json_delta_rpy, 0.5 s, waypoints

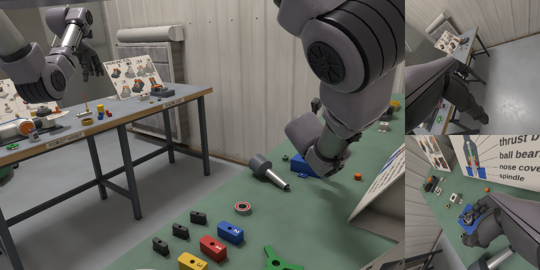R 294 -473 107, 91 24 -33, 2 -84 -54, 52, tips 15 14 124, 24 80 125, 5 81 126, -11 40 66, -27 38 59. L 574 244 294, 0 0 -100, -100 0 0, 96, tips 15 12 123, 26 -105 124, 5 -106 125, -16 -106 122, -40 -102 103. Base. Camera -494 -285 455, 93 12 -36, 10 -99 -8

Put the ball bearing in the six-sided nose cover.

{"right": {"position": {"x": -23.9, "y": 27.5, "z": 0.3}, "rotation": {"roll": 28.3, "pitch": -0.1, "yaw": -20.2}, "thumb": {"thumb_x": 0.1, "thumb_y": -0.3, "thumb_z": 0.0}, "index": {"index_x": 0.1, "index_y": 0.2, "index_z": 0.0}, "middle": {"middle_x": 0.0, "middle_y": 0.1, "middle_z": 0.0}, "ring": {"ring_x": -0.3, "ring_y": -0.3, "ring_z": -0.7}, "little": {"little_x": -0.3, "little_y": 0.0, "little_z": -0.5}}, "left": {"position": {"x": 0.1, "y": 0.1, "z": 0.1}}, "base": {"forward": 0.0, "left": -0.1, "turn_left": 0.0}}
